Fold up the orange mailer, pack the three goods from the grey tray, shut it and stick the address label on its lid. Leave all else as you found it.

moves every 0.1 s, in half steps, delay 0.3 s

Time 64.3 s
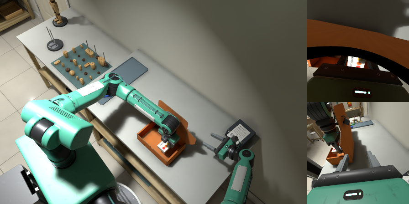C556 R582800394431534564568500573059e572760281 L532826398500600501572501431054e456763452

L496522500
hold
hold
hold
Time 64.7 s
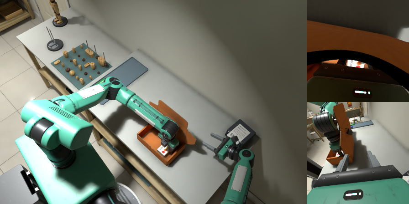C556 R582800394431534564568500573059e572760281 L532838398500600501572501430054e456768449

L497502502500500500511
hold
hold
L497498499
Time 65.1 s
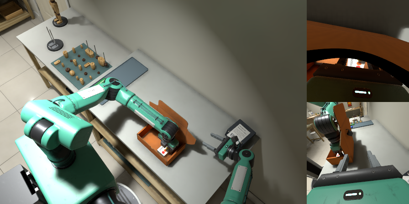C556 R582800394431534564568500573059e572760281 L532838398500600501572501430054e455768449

L497472499
L497426499
L495392503e505452525
L485384511e501446530
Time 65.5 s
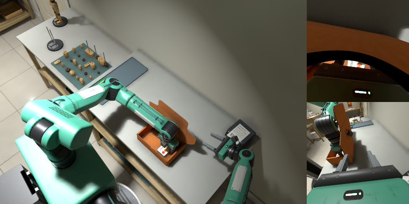C556 R582800394431534564568500573059e572760281 L532839398500600501572501430065e455768449

L466404529e475454542
L439442555e440470552
L418474574500504500500e413480558
L410492581498508501500e401482556
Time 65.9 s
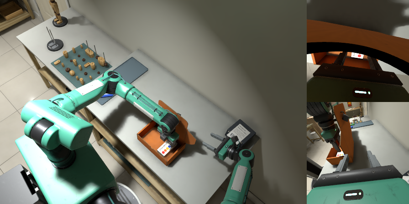C556 R582800394431534564568500573059e572760281 L530818399500600501572501430065e455760454

L411498578498512501500
L411498578500516500500
L411498578500518500500
L412498580501518502500
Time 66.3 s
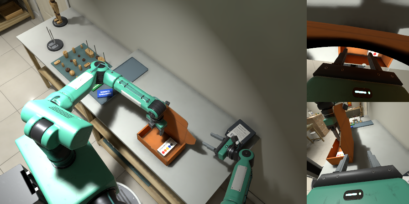C556 R582799394431534564568500573059e572760281 L514813415500600500569500428065e439754465

L410500581501518502500
L411500578500518500500e394466516
L411498578500516500500
L413498579500516500500
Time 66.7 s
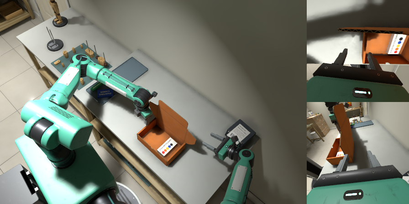C556 R582799394431534564568500573059e572760281 L496812431500600501559500419065e416750473

L412498577501518502500
L411498578501518502500
L411498578500518500528
L413498579500518500500
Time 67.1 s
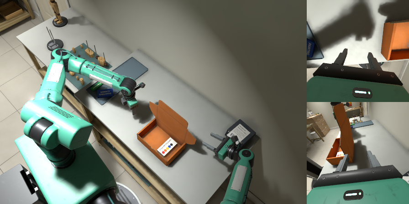C556 R582799394432534564568500573059e572760281 L477813448500600500548500412065e391743475

L412498580500518500500
L412498577501516502500
L411498578503516501500
L413500579502518499500
